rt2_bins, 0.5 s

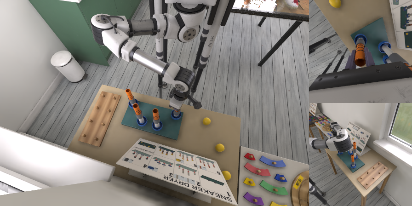R 554 19 172, 0 0 -100, 94 -34 0, 24. Base. Camera 853 -4 815, -41 -13 -90, -19 98 -6

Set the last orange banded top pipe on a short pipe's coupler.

0 128 128 129 128 128 128 152 128 128 128
